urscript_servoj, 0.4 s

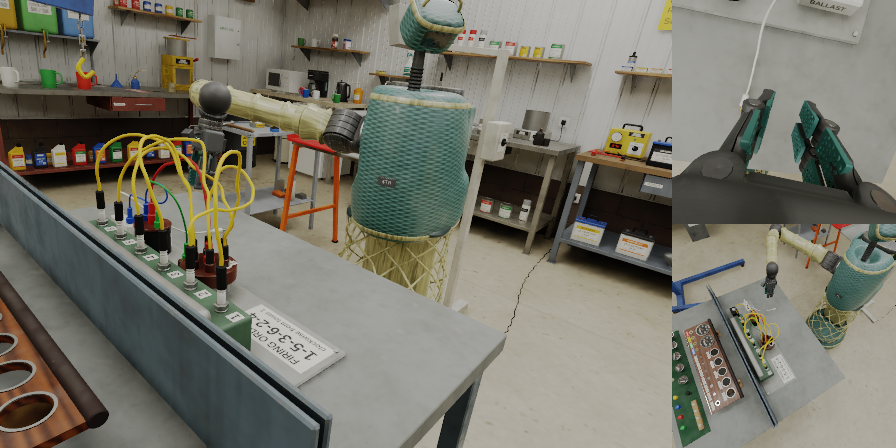R joints 130 81 59 128 -90 -89 69, 571 -426 130, 18 -7 -98, -40 -92 -1, 33. Torso joints 533. Base. Camera 1484 376 467, -87 -36 -34, -42 90 11
servoj([2.2737, 1.4061, 1.0357, 2.2308, -1.5622, -1.5549, 1.2048])
rq_move(180)
set_torso([0.533])
set_base([0.000, 0.000, 0.0000])

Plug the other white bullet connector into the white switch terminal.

servoj([2.1225, 1.2496, 1.0201, 2.1457, -1.4584, -1.4542, 1.3901])
set_torso([0.535])
set_base([0.000, 0.000, -0.0002])
